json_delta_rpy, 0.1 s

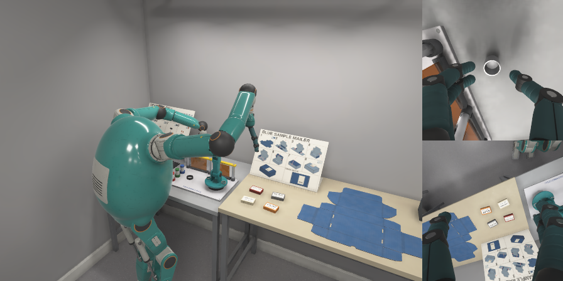R 306 -426 447, -1 1 -100, 0 100 1, 126, tips 0 -75 146, 12 74 147, -12 74 147. L 563 192 52, 0 0 -100, 100 8 0, 53, tips 0 35 146, 12 -34 147, -12 -35 147. Base. Camera -600 -1250 985, 60 70 -40, 76 -65 1

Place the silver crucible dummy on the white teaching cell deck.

{"left": {"position": {"x": -0.3, "y": 0.0, "z": -8.5}, "grip": 0.35, "thumb": {"thumb_x": 0.0, "thumb_y": -4.1, "thumb_z": 0.1}, "index": {"index_x": 0.0, "index_y": 2.8, "index_z": 0.1}, "middle": {"middle_x": 0.0, "middle_y": 2.9, "middle_z": 0.0}}}
